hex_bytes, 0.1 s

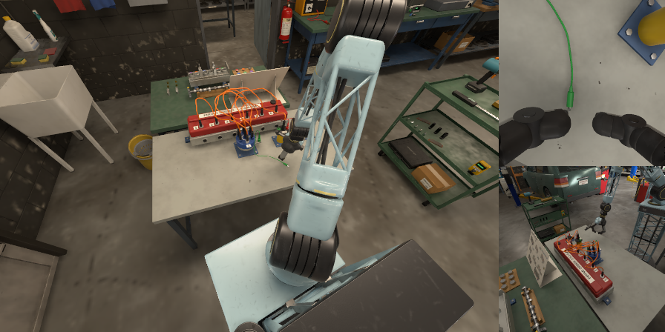R 214 848 720, -3 95 31, 61 -23 76, 19, tips 0 -23 158, 30 125 157, 0 20 160, -30 125 156. Base. Camera 978, 0 81 59, 100 0 0

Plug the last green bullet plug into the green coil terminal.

7DB81685888072A824DF3800800800800800800800800800800800800800800800
